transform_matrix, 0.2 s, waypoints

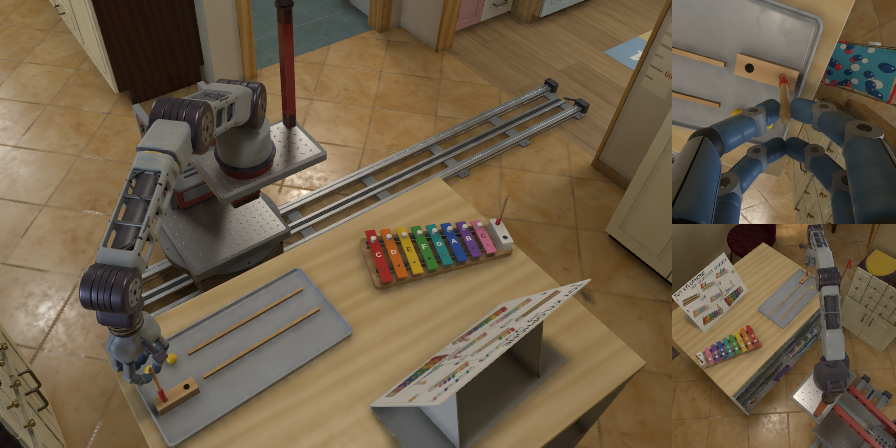R 852 -504 151, 1 0 -100, 33 -94 0, 5, tips 18 -9 147, 18 12 147, -18 7 146, -18 -5 146. Base. Camera 1509 -539 1204, -54 39 -75, 56 83 2
matrix: 0.942 0.335 0.006 0.852 0.335 -0.942 -0.003 -0.504 0.005 0.004 -1.000 0.151; gripper: 0.005; thumb: 0.018 -0.009 0.147; index: 0.018 0.012 0.147; middle: -0.018 0.007 0.146; ring: -0.018 -0.005 0.146
base: 0.000 0.000 0.000

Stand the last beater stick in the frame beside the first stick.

matrix: 0.938 0.347 0.006 0.853 0.347 -0.938 -0.002 -0.493 0.005 0.004 -1.000 0.181; gripper: 0.000; thumb: 0.018 -0.003 0.144; index: 0.018 0.003 0.143; middle: -0.018 0.000 0.144; ring: -0.018 0.003 0.142
